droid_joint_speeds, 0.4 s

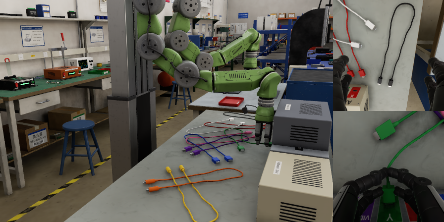R joints -19 1 39 53 38 -114 -32, 498 -48 48, -1 0 -100, 2 100 0, 0, tips 19 -5 145, 18 4 146, -18 15 145, -18 -16 145. L joints 41 -18 58 79 76 -165 -56, 360 439 191, 0 -1 -100, 0 100 -1, 126, tips 18 74 147, 18 -74 147, -18 -74 147, -18 74 147. Torso joints 810. Base. Camera 622 -1275 487, -39 88 -25, 92 40 -2

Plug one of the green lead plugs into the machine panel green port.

[0.01, 0.10, -0.05, -0.08, -0.02, 0.03, -0.03, 1.00, 0.000, 0.000, 0.000, 0.000, 0.000, 0.000, 0.000, 0.000, 0.000, 0.000, 0.000, 0.000, -0.01, 0.02, -0.01, -0.01, -0.01, 0.01, 0.00, 0.00, 0.000, 0.000, 0.000, 0.000, 0.000, 0.000, 0.000, 0.000, 0.000, 0.000, 0.000, 0.000, 0.000, -0.001, 0.000, 0.000]
